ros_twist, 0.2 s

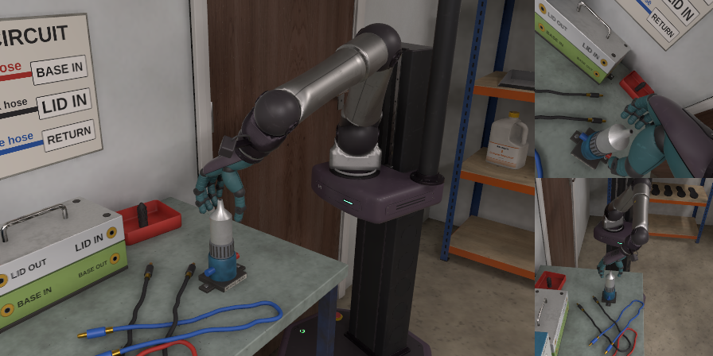R 585 198 154, 0 0 -100, 39 -92 0, 62, tips 12 9 124, 21 87 125, 3 85 125, -13 83 122, -28 86 109. Base. Camera 1002 992 582, -51 -77 -37, -84 55 0

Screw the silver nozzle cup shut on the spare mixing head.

twist: {linear: {x: -0.021, y: -0.007, z: 0.182}, angular: {x: 0.00, y: -0.01, z: 0.27}}
gripper: {position: 0.071}
thumb: {thumb_x: 0.002, thumb_y: 0.007, thumb_z: 0.001}
index: {index_x: 0.000, index_y: -0.012, index_z: 0.001}
middle: {middle_x: 0.000, middle_y: 0.000, middle_z: 0.000}
ring: {ring_x: 0.000, ring_y: 0.016, ring_z: -0.004}
little: {little_x: 0.000, little_y: 0.000, little_z: 0.000}
cmd_vel: {linear: {x: 0.000, y: 0.000}, angular: {z: 0.00}}
